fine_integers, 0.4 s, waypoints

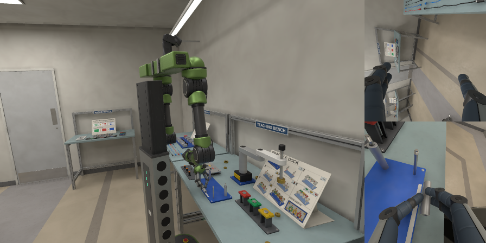R 160 -155 883, -21 -65 -73, -97 2 26, 6, tips 0 -12 144, 12 8 145, -12 15 147. L 93 631 1134, 3 82 -58, -2 -58 -82, 126, tips 0 75 145, 12 -74 147, -12 -74 147. Base. Camera -520 -1128 1522, 48 86 -16, 87 -49 -6
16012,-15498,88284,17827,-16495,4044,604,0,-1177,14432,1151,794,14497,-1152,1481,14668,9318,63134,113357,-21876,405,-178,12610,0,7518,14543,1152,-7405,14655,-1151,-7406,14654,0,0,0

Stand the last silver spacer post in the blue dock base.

16830,-14221,93021,18898,-19731,1801,0,0,-427,14132,1152,645,14497,-1151,331,14268,9297,63080,113387,-21880,408,-172,12610,0,7518,14543,1152,-7410,14652,-1151,-7410,14653,12,1,0
